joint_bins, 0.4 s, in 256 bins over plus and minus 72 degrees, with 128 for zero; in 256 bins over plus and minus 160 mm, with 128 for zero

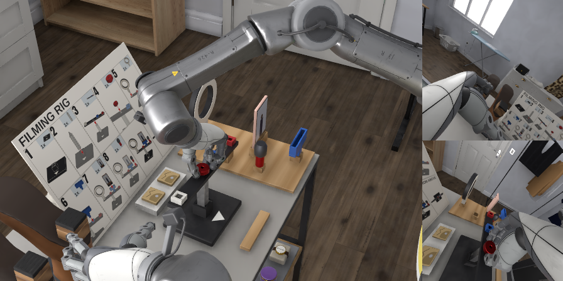R joints 122 15 -127 58 -46 102 -25, 602 -17 157, 0 1 -100, -37 -93 -1, 27, tips 15 28 134, 27 70 136, 7 72 135, -11 44 64. L joints 23 84 5 104 -91 51 -97, 618 349 330, 45 -78 -43, -83 -54 12, 104, tips 9 10 133, 25 -112 135, 6 -113 135, -11 -113 131. Torso joints 526. Base. Camera 249 893 1072, 26 -71 -65, -94 -34 0

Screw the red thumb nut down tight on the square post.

139 140 138 163 90 94 82 102 127 124 128 127 135 127 128 132 128 128 127 133 128 128 128 128 128 128 128 255 128 128 128 128 128 128 128 128 128 128 128 128 128 128 128 128
